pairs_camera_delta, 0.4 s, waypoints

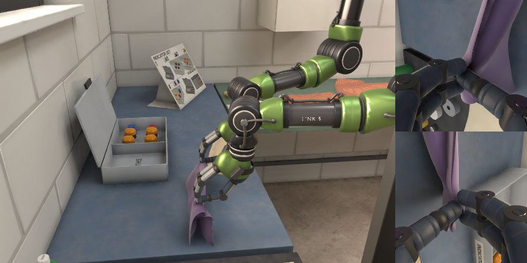R 22 81 1019, -71 67 24, -70 -63 -34, 0, tips 0 -8 145, 12 4 147, -12 5 147. L 9 161 818, -67 70 26, 74 59 32, 0, tips 0 5 145, 12 -4 146, -12 -3 146. Base. Camera 594, -1 -91 -41

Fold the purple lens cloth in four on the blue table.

R: position x=+35 y=+18 z=+11 rotation rx=+0.0 ry=-1.2 rz=+2.7 thumb thumb_x=+0 thumb_y=+26 thumb_z=-15 index index_x=+0 index_y=-21 index_z=-11 middle middle_x=+0 middle_y=-21 middle_z=-11 | L: position x=+46 y=+15 z=+10 rotation rx=-0.4 ry=-2.3 rz=+5.1 grip=+1 thumb thumb_x=+0 thumb_y=-27 thumb_z=-17 index index_x=+0 index_y=+20 index_z=-11 middle middle_x=+0 middle_y=+20 middle_z=-11 | base forward=+0 left=+0 turn_left=+0.0
